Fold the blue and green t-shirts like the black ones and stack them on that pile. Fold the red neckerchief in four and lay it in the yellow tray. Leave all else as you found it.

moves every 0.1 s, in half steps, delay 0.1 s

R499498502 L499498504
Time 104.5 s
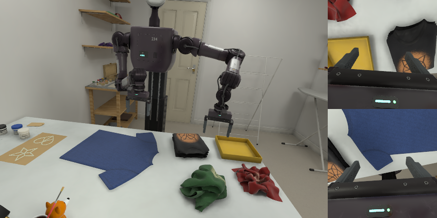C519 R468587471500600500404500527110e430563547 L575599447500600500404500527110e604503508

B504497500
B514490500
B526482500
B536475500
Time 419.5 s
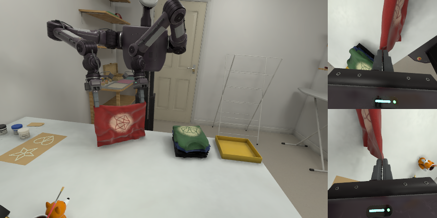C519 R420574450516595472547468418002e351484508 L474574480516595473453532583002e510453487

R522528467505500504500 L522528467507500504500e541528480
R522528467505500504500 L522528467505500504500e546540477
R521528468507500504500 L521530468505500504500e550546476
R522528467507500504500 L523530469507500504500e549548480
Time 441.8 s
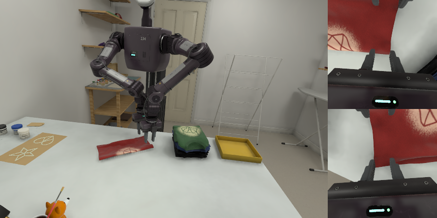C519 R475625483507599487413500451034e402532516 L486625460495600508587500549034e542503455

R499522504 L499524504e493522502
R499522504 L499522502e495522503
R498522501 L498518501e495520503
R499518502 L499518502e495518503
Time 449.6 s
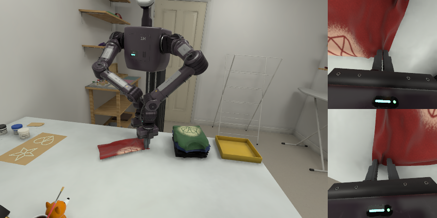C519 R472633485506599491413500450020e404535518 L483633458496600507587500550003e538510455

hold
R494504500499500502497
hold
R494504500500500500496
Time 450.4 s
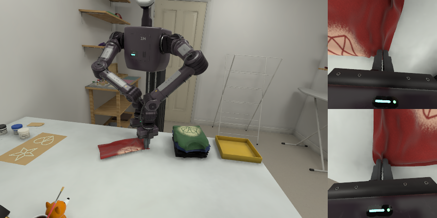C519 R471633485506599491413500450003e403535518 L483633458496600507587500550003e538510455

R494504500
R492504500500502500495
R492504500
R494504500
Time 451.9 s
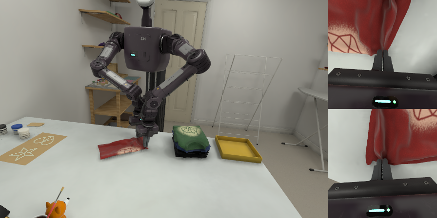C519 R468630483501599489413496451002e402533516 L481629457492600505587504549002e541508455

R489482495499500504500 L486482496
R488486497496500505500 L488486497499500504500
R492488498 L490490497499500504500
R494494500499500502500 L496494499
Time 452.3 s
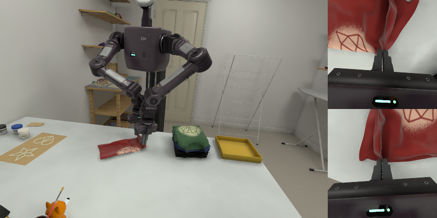C519 R465626482498599486414492451002e400531515 L479626456488599504587508549002e542506456

hold
L499498502
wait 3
R499498502
L497498503
hold
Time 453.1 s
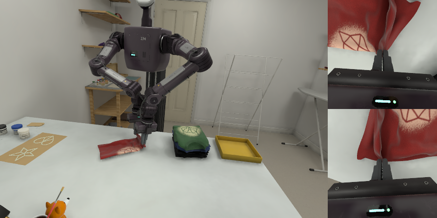C519 R465625481498599487413491451002e401531515 L478625455488599504587509549002e543506456

hold
hold
R501502502501504498500
R505506504501508498500
R508510502501510496500
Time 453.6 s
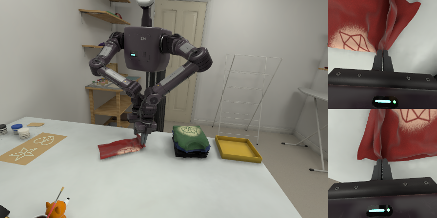C519 R465626481498599487413492452002e401531515 L478625456488599504587509549002e542506456

R510512503501512496500
R510512503504514495500
R512512503504514495500
R510512501503514497500
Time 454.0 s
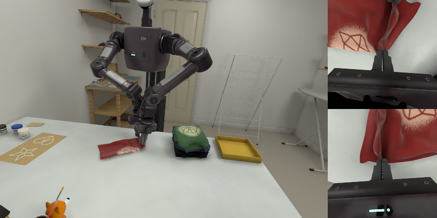C519 R467628481500599489409495460002e402533516 L478625456488599504587509549002e542506456

R508512502501514496500
R508510502501512496500
R506508502503510497510
R507504504501506496509
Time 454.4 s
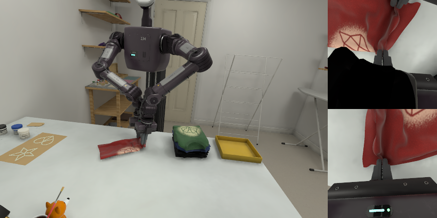C519 R470631481502600491405499470001e405536518 L478625456488599504587509549002e542506456

R507500506501500498519
R507498506500500500500
R507498504500500500529
R507498504
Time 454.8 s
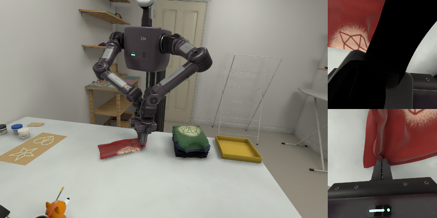C519 R471632482503600492404500471001e406536518 L478625456488599504587509549002e542506456

R507498504500500500540
R509498505
R509498505
R507498506
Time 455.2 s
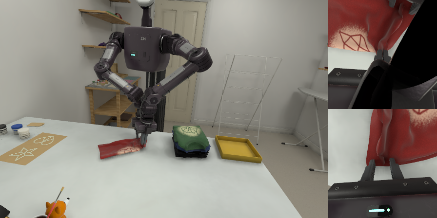C519 R473632482503600492404500471041e408537518 L478625456488599504587509549002e542506456

R507500506
hold
R501498502
hold
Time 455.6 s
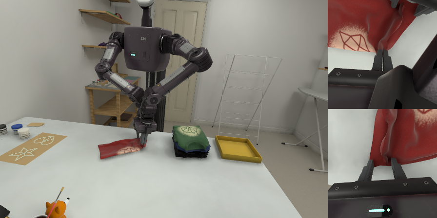C519 R475632483503600492404500471041e408537518 L478625456488599504587509549002e542506456

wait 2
R499502502
R499504502
R499506504
R499506504
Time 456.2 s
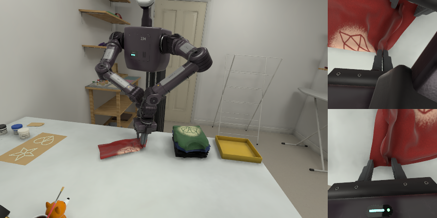C519 R475633483503600492404500471041e409537518 L478625456488599504587509549002e542506456

R498506501
R499504502
hold
hold
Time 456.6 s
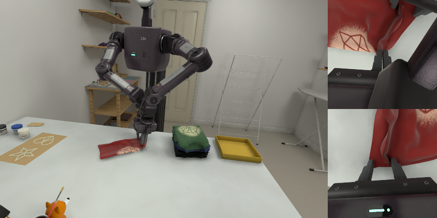C519 R475633483503600492404500471041e409537518 L478625456488599504587509549002e542506456

R498504501500500500496
R496504501498500499492
R494504500
R493504502500500500490
R493504502
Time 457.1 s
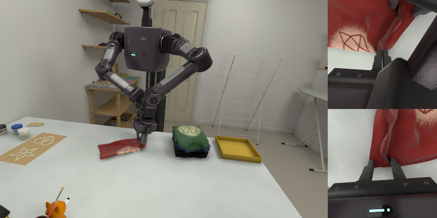C519 R474633482503600491404500471032e409537518 L478625456488599504587509549002e542506456

R493504502500500500495
R491504502
R493504502500500500497
R493504502
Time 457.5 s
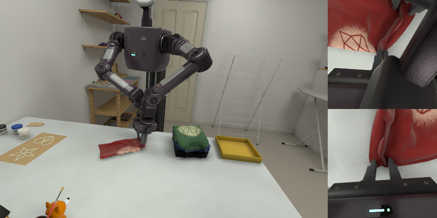C519 R473633482503600491404500471024e408537518 L478625456488599504587509549002e542506456

R493504502500500500497
R491504502
R493504502500500500496
R493504502
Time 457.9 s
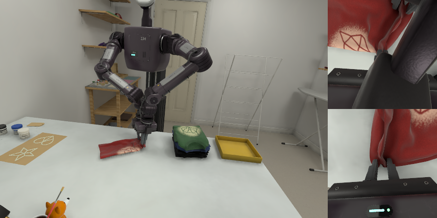C519 R473633482503600491404500471017e407537518 L478625456488599504587509549002e542506456

R493504502
hold
hold
hold
R493504502500500500497
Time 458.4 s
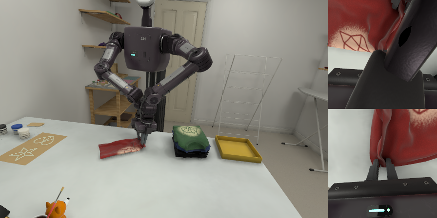C519 R472633482503600491404500471017e407537518 L478625456488599504587509549002e542506456

R493504502500500500493
R494504500
R492504500e504494495
R491504502499500502494
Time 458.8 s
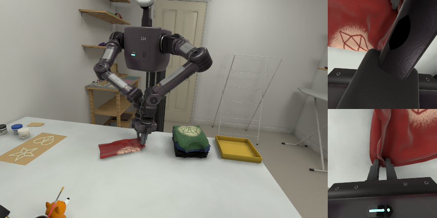C519 R471633482503600491404500471010e406536518 L478625456488599504587509549002e542506456

R493504502499500502497
R493504502
R493504502500500500495
R491504502
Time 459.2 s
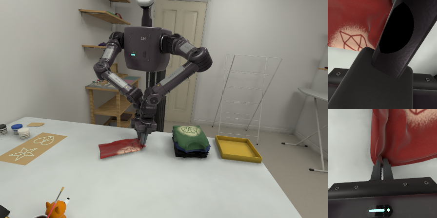C519 R471633482503600491404500471002e406536518 L478625456488599504587509549002e542506456

hold
hold
hold
hold
R495494503
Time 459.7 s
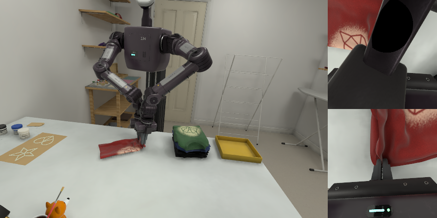C519 R470633481503600491404500471002e406536518 L478625456488599504587509549002e542506456

R495482503 L501496502
R496476501499498502500
R498476501499492502500
R498476501497488503500 L501496504
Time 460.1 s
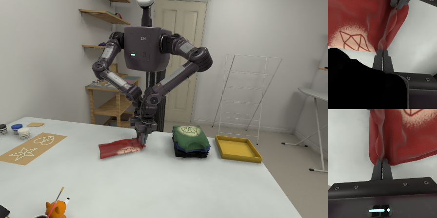C519 R470630481502600491405499470002e404535517 L478625456488599504587509549002e543506456

R494478500496486505500 L501494504
R492480500496486505500 L499494502
R492482500497486503500 L499496502
R490486499497486503500 L499496502
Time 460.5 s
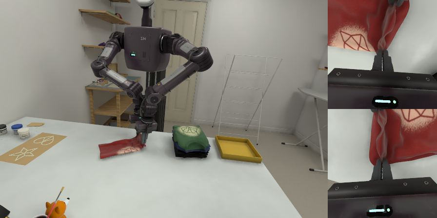C519 R468625481500599489409495459002e403532515 L479624456488599504587509549002e543505456

R489492501496488505500 L501496502
R492494500496490505500 L501496502
R494496500499490504500 L501496504
hold
